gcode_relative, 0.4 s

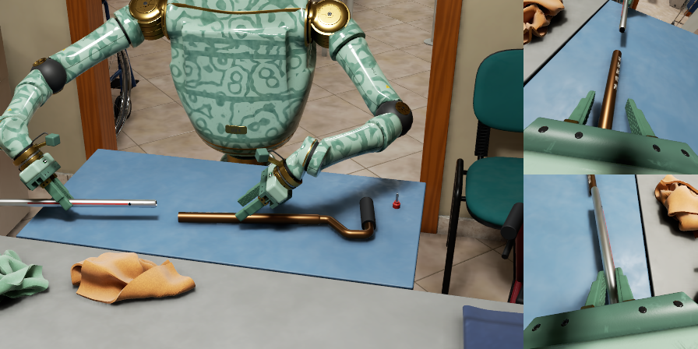R 579 -313 847, 10 65 -76, 97 12 23, 18. L 529 92 842, 8 -75 -65, -99 -12 1, 55. Base. Camera 2078 419 1780, -87 -16 -47, -17 98 -1

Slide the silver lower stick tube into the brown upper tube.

T1 G91 G1 X0.0 Y0.0 Z0.0 A0.0 B0.0 C0.0 S0.0
T2 G91 G1 X2.0 Y-18.3 Z-20.1 A0.0 B0.0 C-0.3 S54.6
